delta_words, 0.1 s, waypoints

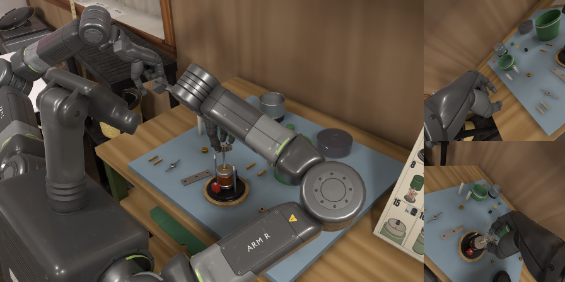R -10 575 786, 0 100 0, 52 0 85, 24, tips 15 27 124, 24 63 125, 5 69 125, -10 43 56, -22 41 51. L -196 551 1009, 0 100 0, -86 0 -50, 11, tips 15 -28 124, 15 -65 125, 6 -44 74, -10 -40 66, -22 -39 59. Base. Camera 745, -4 59 81, 100 6 0

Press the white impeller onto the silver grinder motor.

R down 5 close 15t501512497i499496499m501491497r500500500l500500500 L right 0 ccw 1 open 1t500501500i500500500m500500499r500500500l500500500 B500500500
